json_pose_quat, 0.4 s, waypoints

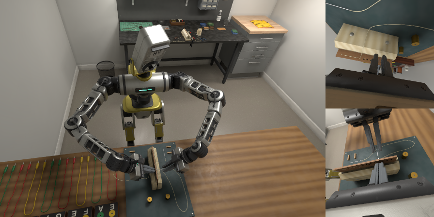R 534 -27 956, 1 77 -64, 100 -1 1, 1. L 535 43 955, -2 -71 -70, 100 -2 -1, 11. Base. Camera 915 -106 1808, -67 19 -72, 20 98 7
{"right": {"position": [0.534, -0.027, 0.956], "rotation": [0.295, -0.644, -0.638, -0.302], "gripper": 0.001}, "left": {"position": [0.535, 0.043, 0.955], "rotation": [0.269, 0.658, 0.647, -0.277], "gripper": 0.011}, "base": [0.000, 0.000, 0.000]}

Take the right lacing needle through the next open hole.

{"right": {"rotation": [0.295, -0.645, -0.637, -0.302], "gripper": 0.000}, "left": {"position": [0.534, 0.026, 0.959], "rotation": [0.126, 0.702, 0.689, -0.130]}}
